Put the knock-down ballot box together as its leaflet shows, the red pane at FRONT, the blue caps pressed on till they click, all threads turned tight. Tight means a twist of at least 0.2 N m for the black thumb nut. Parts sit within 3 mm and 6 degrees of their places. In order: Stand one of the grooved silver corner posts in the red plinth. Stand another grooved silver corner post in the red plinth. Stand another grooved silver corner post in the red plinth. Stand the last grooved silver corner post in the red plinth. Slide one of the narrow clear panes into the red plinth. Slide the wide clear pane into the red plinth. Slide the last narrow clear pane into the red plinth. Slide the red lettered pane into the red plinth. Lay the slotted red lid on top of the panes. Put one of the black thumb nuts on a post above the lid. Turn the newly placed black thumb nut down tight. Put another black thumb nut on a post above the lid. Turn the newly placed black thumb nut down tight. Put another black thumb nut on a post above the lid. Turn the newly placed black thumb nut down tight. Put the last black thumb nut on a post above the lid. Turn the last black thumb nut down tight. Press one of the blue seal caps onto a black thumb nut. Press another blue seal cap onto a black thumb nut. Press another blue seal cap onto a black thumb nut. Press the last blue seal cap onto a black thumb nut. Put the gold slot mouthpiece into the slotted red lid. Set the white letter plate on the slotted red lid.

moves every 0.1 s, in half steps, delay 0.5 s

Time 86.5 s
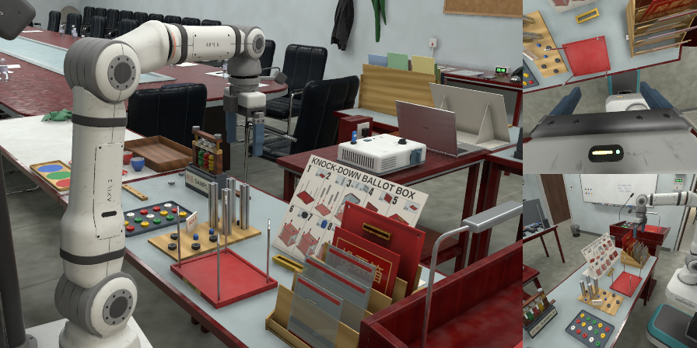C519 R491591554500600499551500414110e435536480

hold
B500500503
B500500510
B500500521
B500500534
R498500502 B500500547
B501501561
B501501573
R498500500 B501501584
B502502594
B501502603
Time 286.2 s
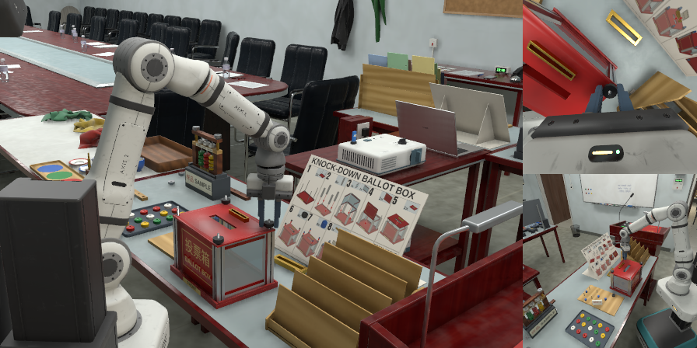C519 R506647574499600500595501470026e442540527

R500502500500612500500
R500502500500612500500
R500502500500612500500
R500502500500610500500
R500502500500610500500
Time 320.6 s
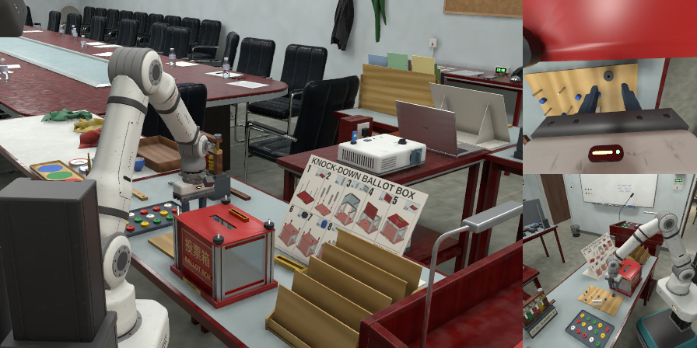C519 R453672621500600499424499435042e433550558

R504526504502500500500
R504532502
R502528500
R500528500
R500526500
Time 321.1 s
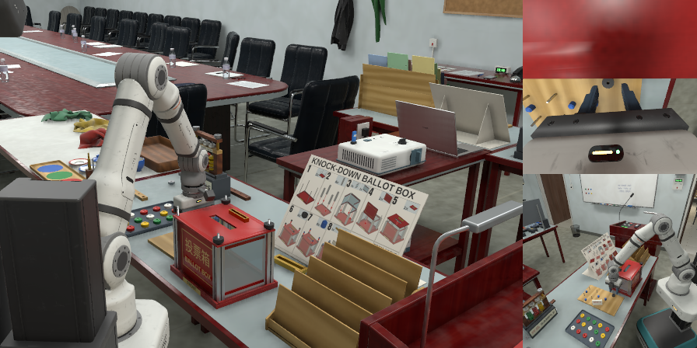C519 R453678621500600499425499434042e434552561

R500516500
hold
hold
hold
R500500500500502500460
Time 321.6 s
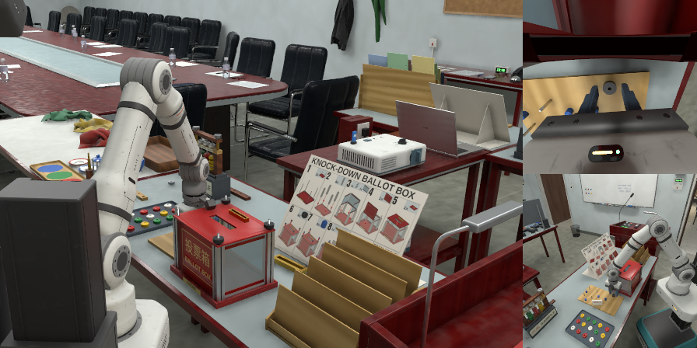C519 R454686621500600500425499434042e436555565

R500500500500502500460
R500500500500500500460
R500500500500500500467
hold
hold
R500484500
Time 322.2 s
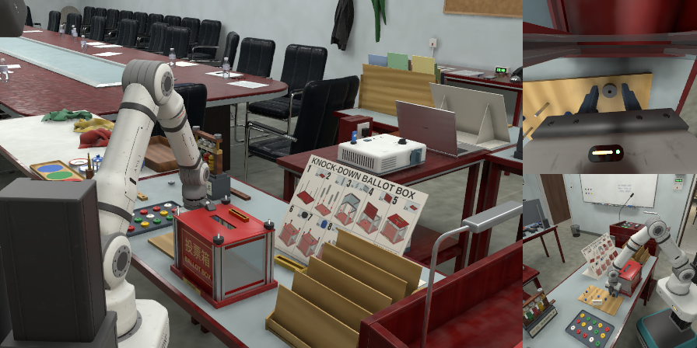C519 R454688621500600500424500435034e436556566

R500454500
R500424498500494500500
R500404498500482500500
R500396496500474500500
R498394492498468500500
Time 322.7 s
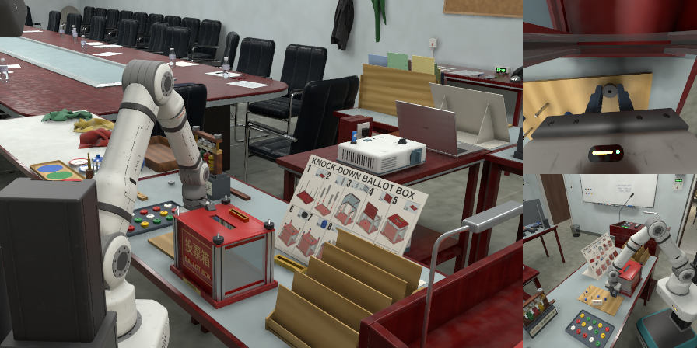C519 R454686621500600500424500435026e436555565

R495400486498464500500
R495408484500464500500
R495420480500464500500
R495432476498464500500
R493444472498464500500
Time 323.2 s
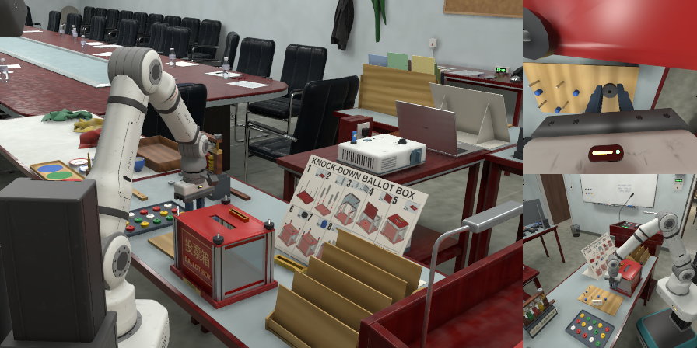C519 R454661620500600500437500422026e431546550

R491456468500464500500
R491466464500464500500
R490478462500466500500
R488488454498468500500
R484494443498474500500
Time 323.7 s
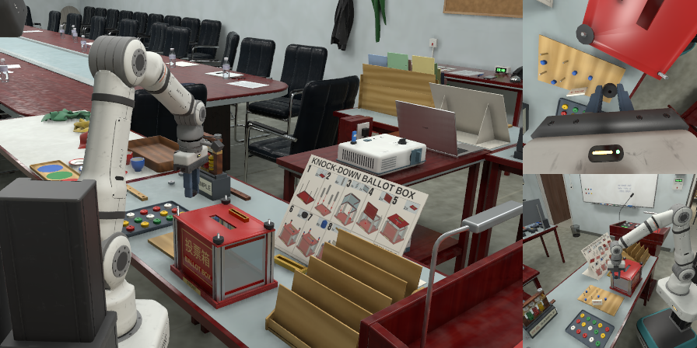C519 R452641615500600500467500406026e426540536

R483498437500476500500
R483504439500474500500
R486514453498474500500
R491526470498476500500
R495526486500482500500
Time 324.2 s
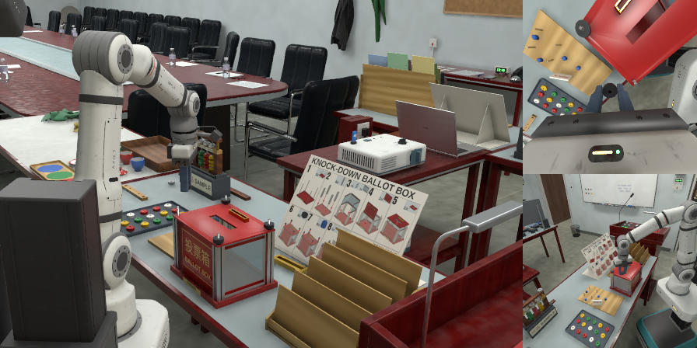C519 R449635603500600500497500400026e422537523

R500514496
hold
hold
R500504500
R500510500
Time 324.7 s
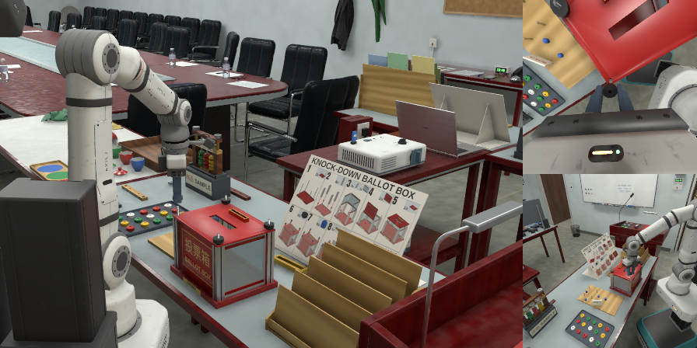C519 R446640592500600500519500402026e420536515

R500510500
R500508500
R500508500
R500508500
R500506500
hold
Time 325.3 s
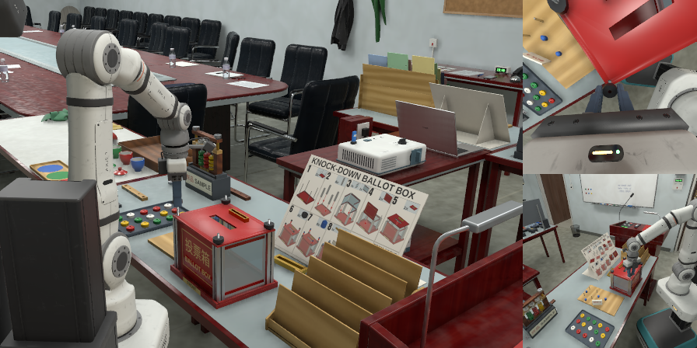C519 R446641592500600500520500402026e420536515

hold
hold
R500508500
R500518500
R500520500
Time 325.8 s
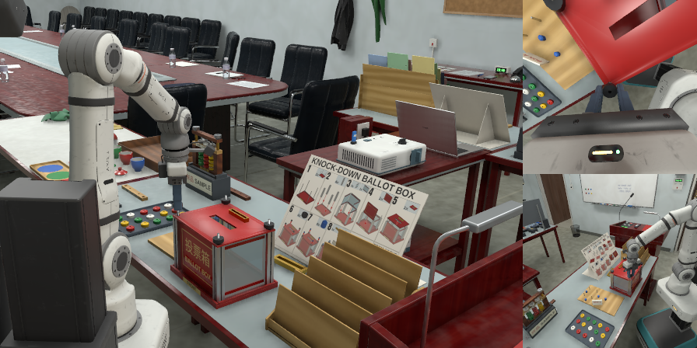C519 R446643592500600500520500402026e420536516

R500516500498506500500
R500510500500546500500
R500504502500588500500
R500500500500608500500
R500500500500612500500
R500500500500612500500
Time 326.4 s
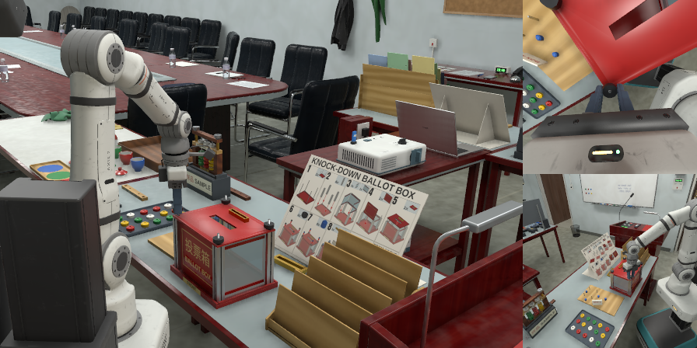C519 R446646592500600500519500402026e421536519

R500502500500612500500
R500502500500612500500
R500502500500608500500
R500502500500588500500
R500500500500562500500
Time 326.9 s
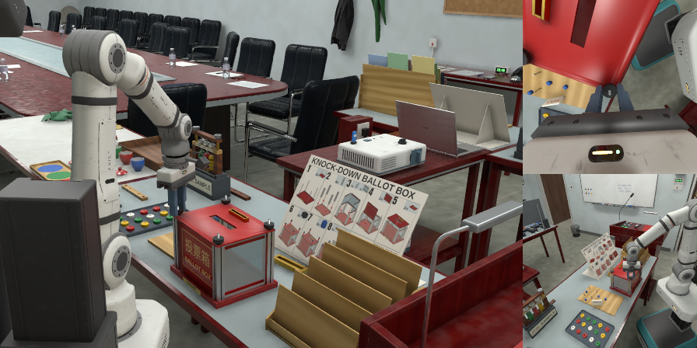C519 R446647592500600499439499421026e421536519

R500500500500534500500
hold
hold
R500500500500454500510
R500500500500408500508
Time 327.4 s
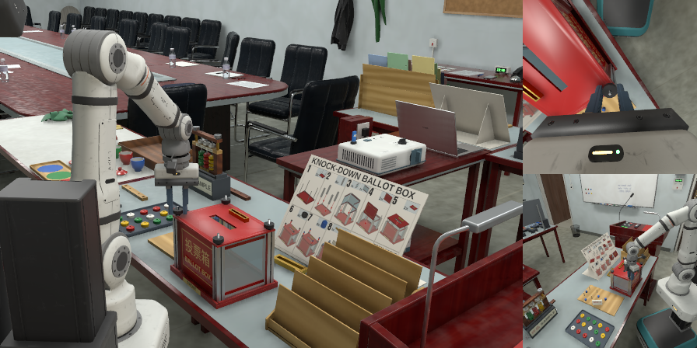C519 R446647592500600499400500501026e421536519

R500500500500390500500
R500500500500388500500
R500500500500388500500
R500500500500388500500
R500500500500388500500
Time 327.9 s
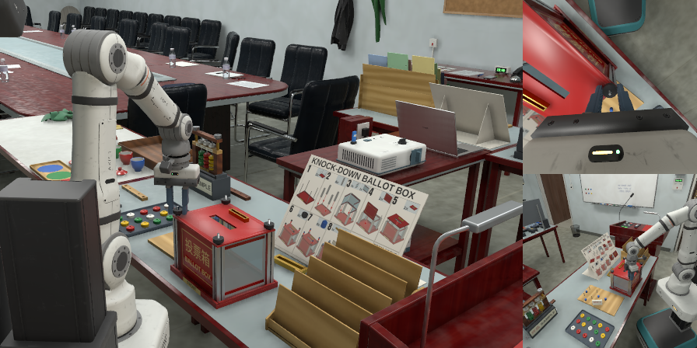C519 R446647592500600499401499488027e421536519

R500500500500390502500
R500500500500390502500
R500500500500388500500
R500500500500388500500
R500500500500388500500
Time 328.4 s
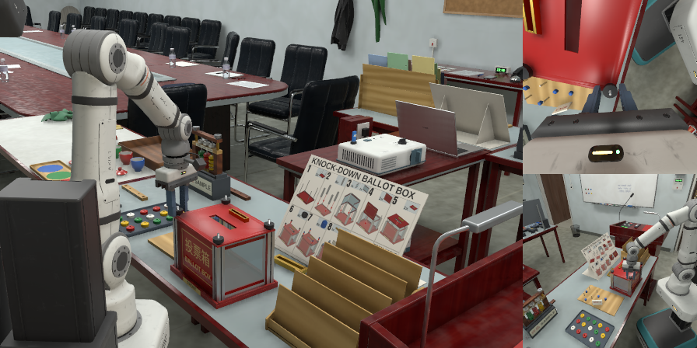C519 R446647592500600499461499408034e421536519

R500500500500390500500
R500500500500390500500
R500500500500388500500
R500500500500388500500
R500500500500388500500
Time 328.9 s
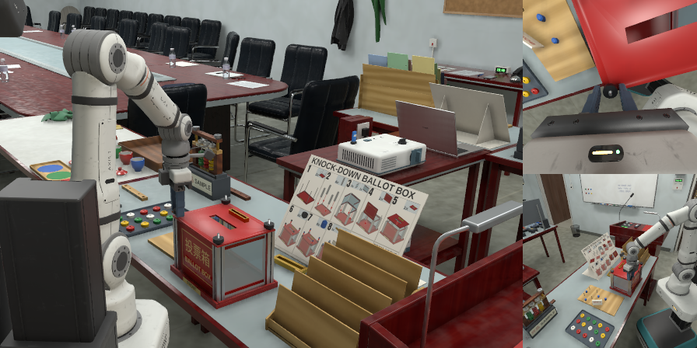C519 R446647592499600499560500420034e421536519

R500500500500388500500
R500500500500390500500
R500500500500390500500
R500500500500388500500
R500500500500388500500
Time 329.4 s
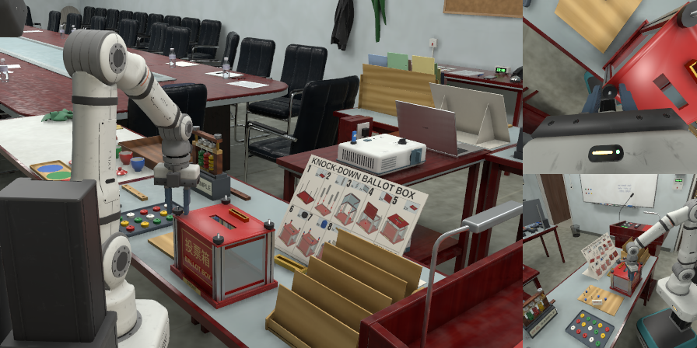C519 R446647592500600499599501511034e421536519

R500500500500388500500
R500500500502388500500
R500500500502390500500
R500498500500390500500
R500500500500388500500
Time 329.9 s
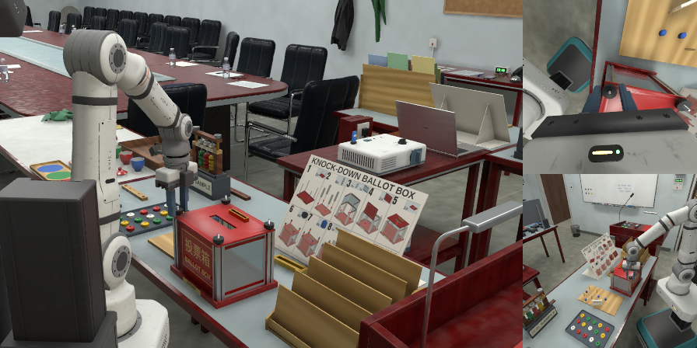C519 R446647592500600499541501591034e421536520

R500500500500396500500
R500500498500436500500
R500500500500476500500
hold
hold
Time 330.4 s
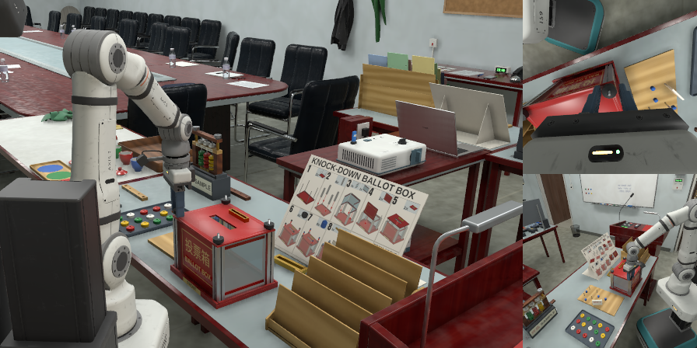C519 R446647592500600499442500581034e421536519

R500500500500548500466
R500500500500594500500
R500500500500610500500
R498500500500612500500
R498500500500612500500
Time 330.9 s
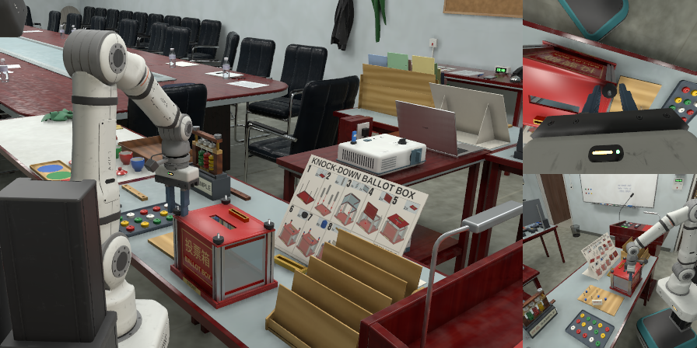C519 R446648592500600499415500552034e421536519

R498500502500612500500
R498500502500612500500
R498500502500612500500
R498500502500612500500
R498500502500612500500
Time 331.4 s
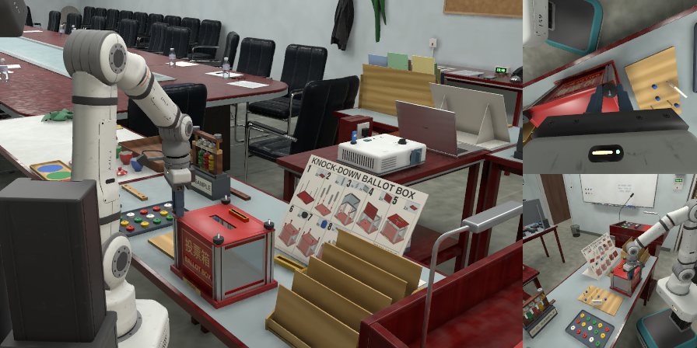C519 R446648592500600499484501599024e421536519

R498500504500612500500
R498500504500612500500
R500500504500612500500
R500500504500612500500
R500500504500612500500
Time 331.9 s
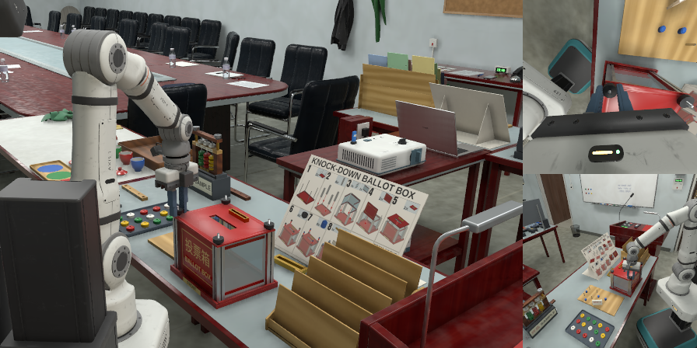C519 R446648591500600499577501563024e421536519

R500500504500612500500
R500500504500612500500
R502500504500612500500
R502500504502612500500
R502500502500612500500
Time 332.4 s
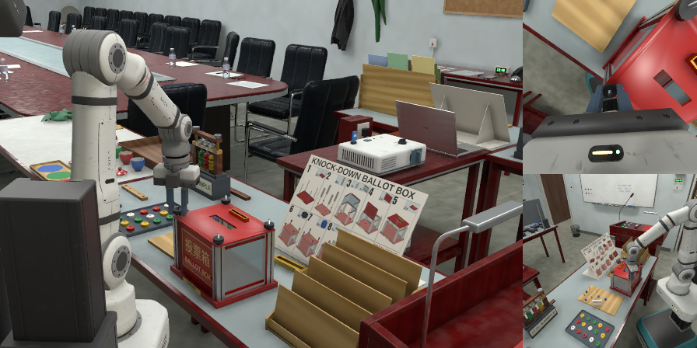C519 R446648591500600499593500464024e421536519

R502500502500610500500
R502500502500610498500
R502500502500612498500
R502500502500612498500
R502500500500612500500
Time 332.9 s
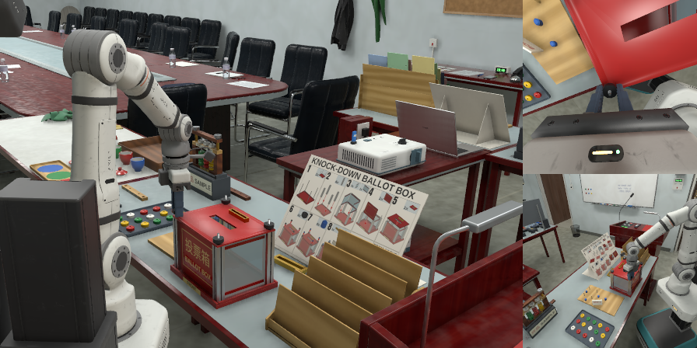C519 R446648592499600499516499401024e421536520

R502500500500612500500
R502500500500612498500
R500500500500604500500
R500500500500564500500
hold
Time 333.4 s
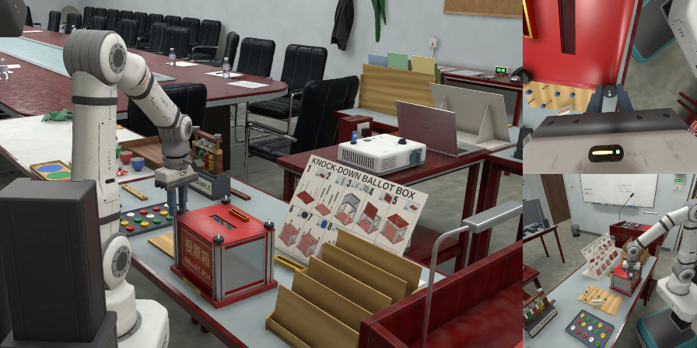C519 R446648592499600499423499436024e421536520

R500500500500504500500
hold
hold
R500500500500452500510
R500500500500406500509
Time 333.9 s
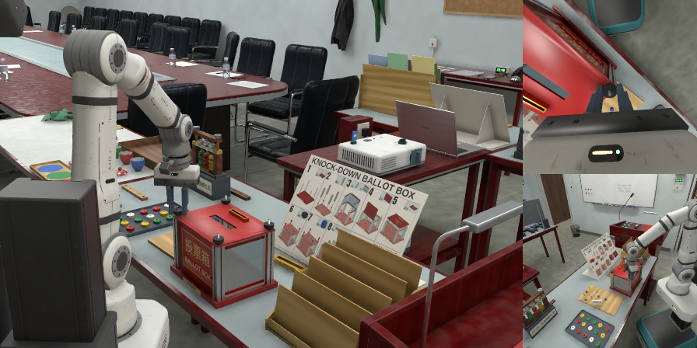C519 R446648592499600500401500512024e421536519

R500500500500390500500
R500500500500390500500
R500500500500388500500
R500500500500388500500
R500500500500388500500
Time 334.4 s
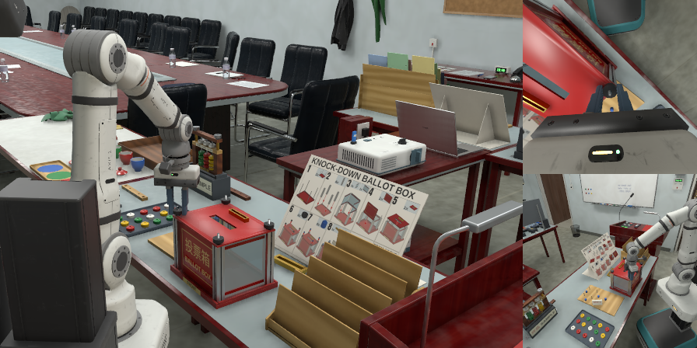C519 R446648592499600500401499489024e421536520

R500500500500388500500
R500500500500388500500
R500500500500388500500
R500500500500390500500
R500500500500390500500
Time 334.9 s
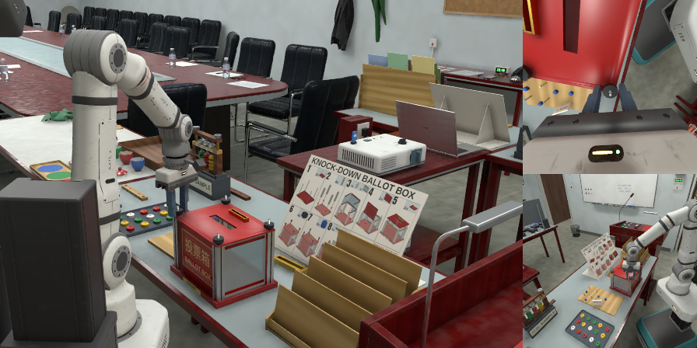C519 R446648592500600499459499409033e421536520

R500500500500388500500
R500500500500388500500
R500500500500388500500
R500500500500388500500
R500500500500388500500
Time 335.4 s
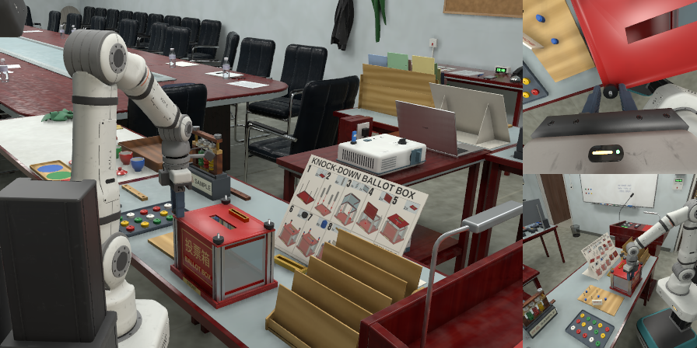C519 R446648592500600499559500419033e421536520

R500500500500390500500
R500498500500390500500
R500498500500388500500
R500500498500388500500
R500500498500388500500
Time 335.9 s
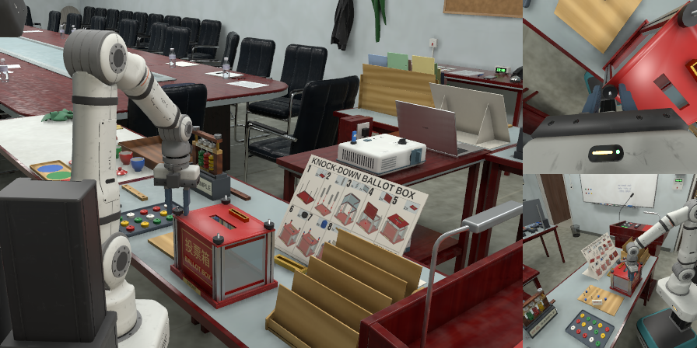C519 R446648592500600499599500511033e421536520

R500500500500388500500
R500500500500388500500
R500500500500388500500
R500500500502388500500
R500500500502390500500
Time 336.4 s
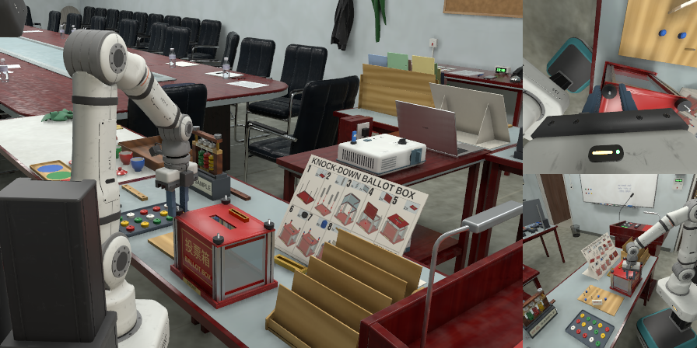C519 R446648592499600499541501591033e421536520

R500500500500398500500
R500500500500434500500
hold
hold
R500500500500500500500
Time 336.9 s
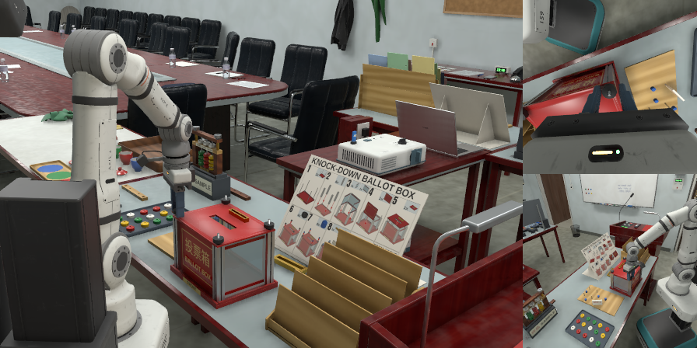C519 R446648592500600500441500581033e421536519

hold
R500500500500508500467
R500500500500548500500
R500500500500588500500
R500500502500608500500
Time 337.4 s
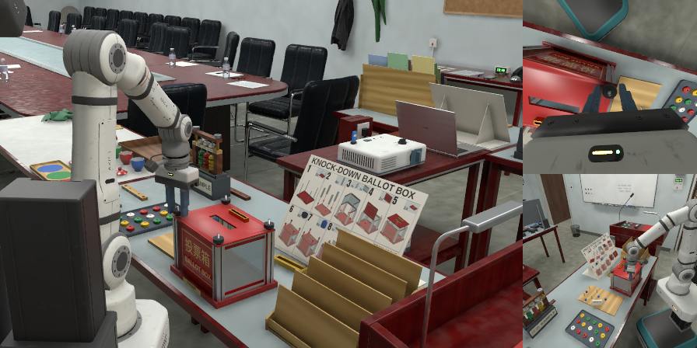C519 R446648592500600500415500552033e421536519

R500500502500612500500
R500500502500612500500
R500500502500612500500
R500500502500612500500
R500500502500612500500
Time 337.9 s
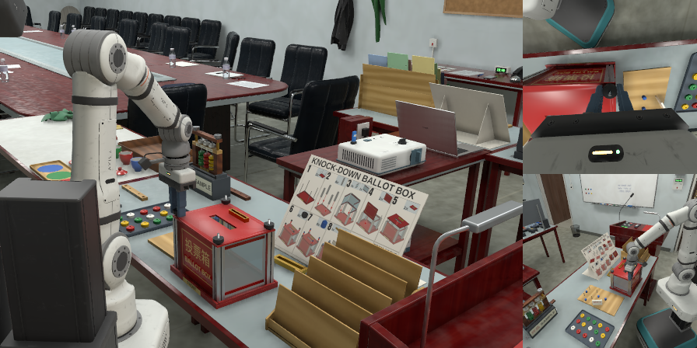C519 R446648592500600499454500589024e421536519

R500500502500612500500
R500500502500612500500
R500500502500612500500
R500500502500612500500
R500500502500612500500
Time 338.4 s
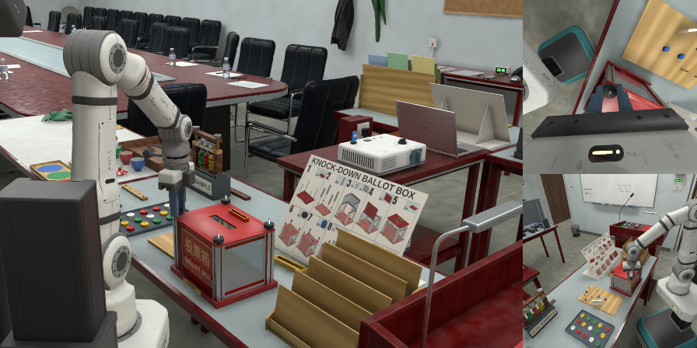C519 R446648592500600499554501584024e421536519

R500500502500612500500
R500500502500612500500
R500500502500610500500
R500500502500610500500
R500500502500612500500
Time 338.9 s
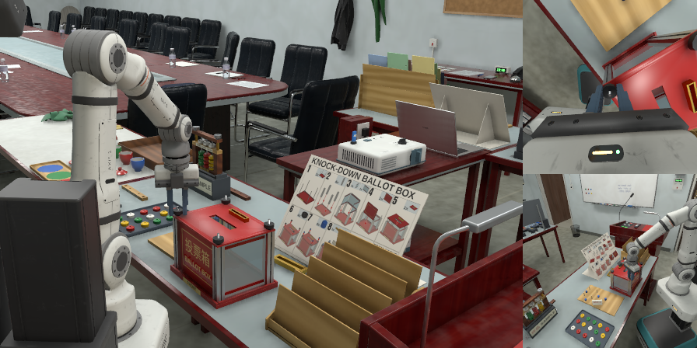C519 R446648592500600499600500495024e421536520

R500500502500612500500
R500500502500612500500
R500500502500612500500
R500500502500612500500
R500500502500612500500
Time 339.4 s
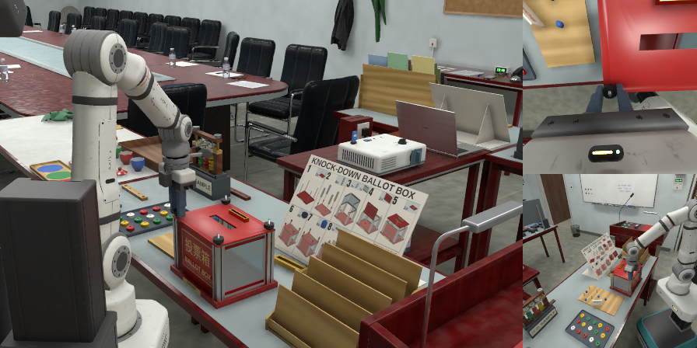C519 R446648592500600499546499411024e421536520

R500500502500612500500
R500500502500612500500
R500500502500612500500
R500500502500610500500
R500500502500602500500
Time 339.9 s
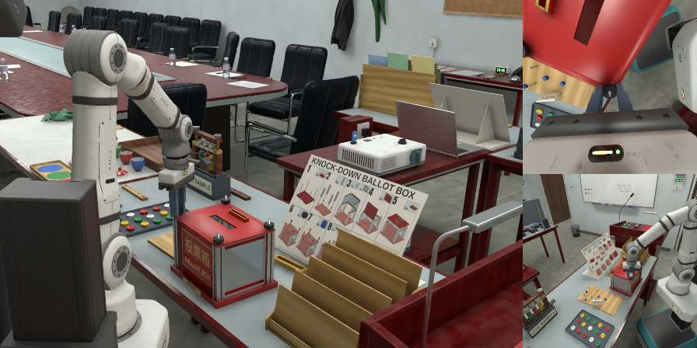C519 R446648592499600499446499416024e421536520

R500500502500564500500
hold
hold
R500500502500500500500
hold
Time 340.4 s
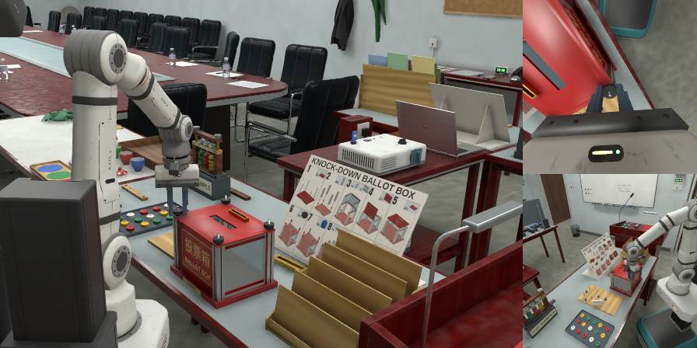C519 R446648592499600499400499502024e421536520

hold
R500500502500452500510
R500500502500406500509
R500500502500388500500
R500500500500386500500
R500500498500388500500
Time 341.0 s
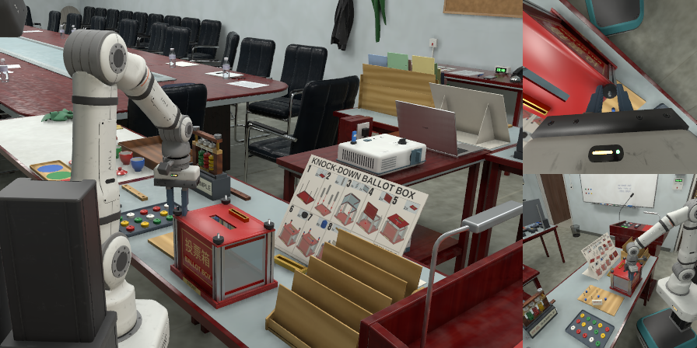C519 R446648592499600499401499512024e421536520

R500500500500388500500
R500500500500388500500
R500500500500388500500
R500500500500388500500
R500500500500390500500
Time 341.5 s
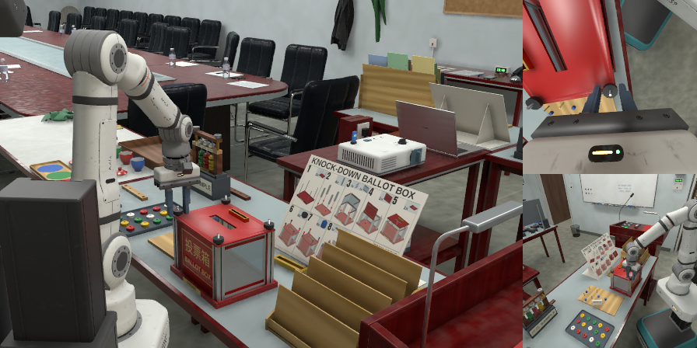C519 R446648592500600499426499432033e421536520

R500500500500390500500
R500500500500388500500
R500500500500388500500
R500500500500388500500
R500500500500388500500
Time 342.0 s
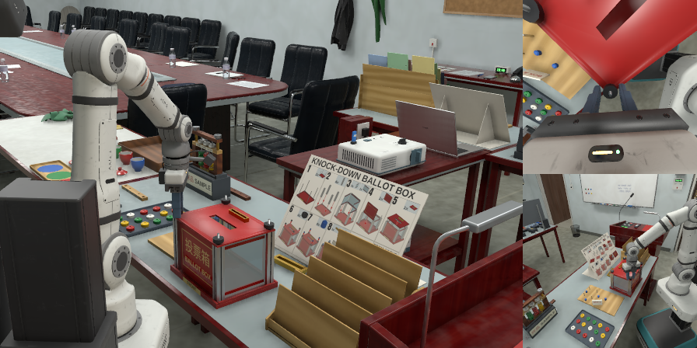C519 R446648592500600499522499402033e421536520

R500500500500388500500
R500500500500390500500
R500498500500390500500
R500498500500388500500
R500500500500388500500
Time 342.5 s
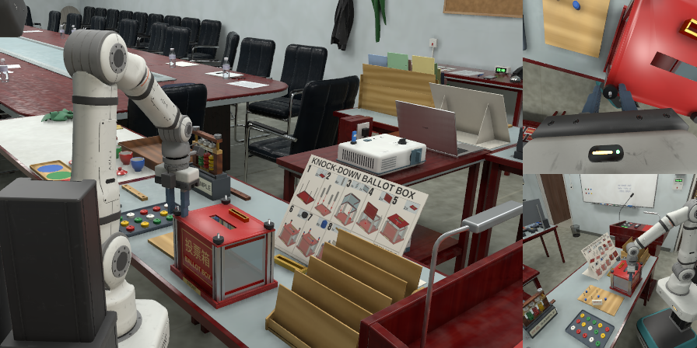C519 R446648592500600500595500470033e421536520

R500500500500388500500
R500500500500388500500
R500500500500388500500
R500500500500388500500
R500500500500390500500
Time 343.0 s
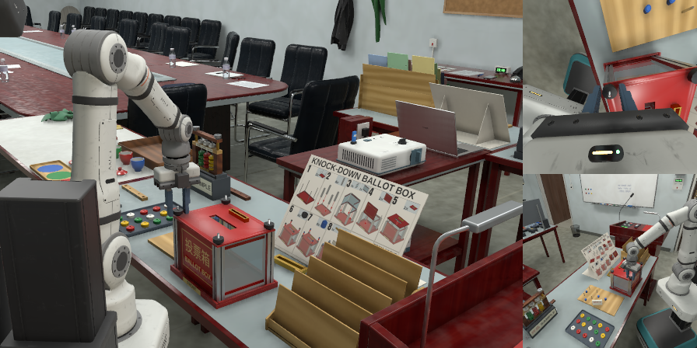C519 R446648592499600499574501567033e421536520

R500500498502390500500
R500500498502388500500
R500500500500396500500
R500500502500434500500
hold
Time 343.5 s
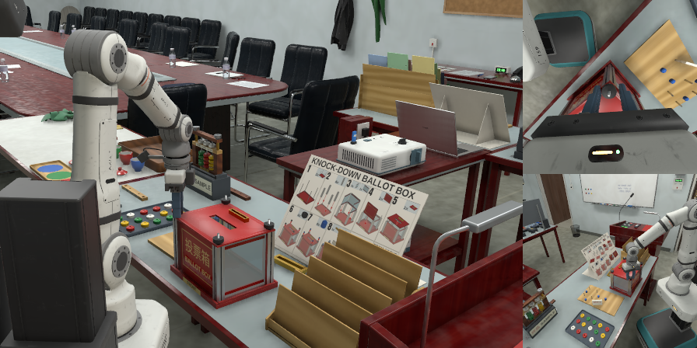C519 R446648592499600499479501598033e422536520

hold
hold
R500500500500546500467
R500500500500592500500
R500500500500610500500
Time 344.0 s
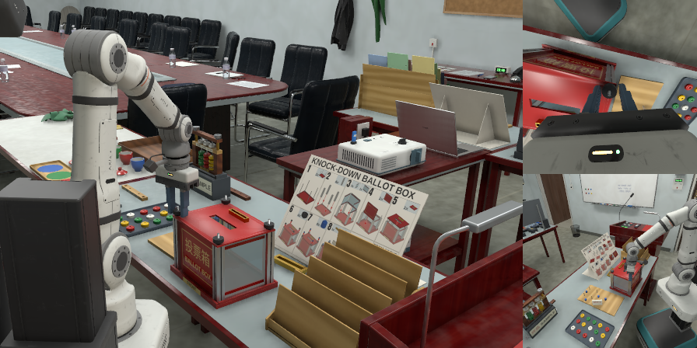C519 R446648592500600499415500552033e421536520

R500500502500612500500
R500500502500612500500
R500500502500612500500
R500500502500612500500
R500500502500612500500
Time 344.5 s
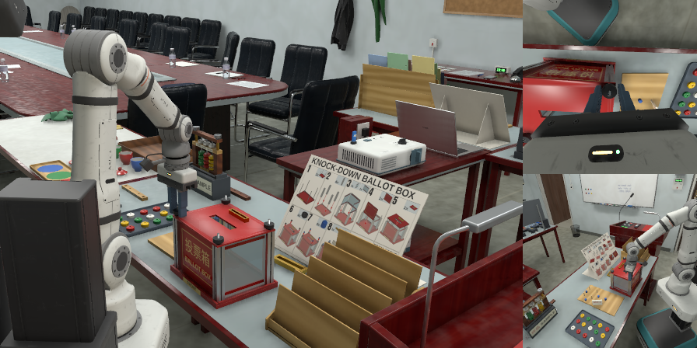C519 R446648592500600499445500583026e421536520

R500500502500612500500
R500500502500612500500
R500500502500612500500
R500500502500612500500
R500500502500612500500
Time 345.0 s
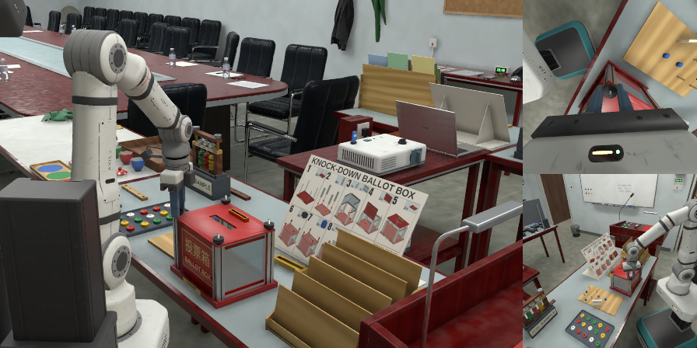C519 R446648592500600500545501590025e421536520

R500500502500612500500
R500500502500612500500
R500500502500612500500
R500500502500612500500
R500500502500612500500
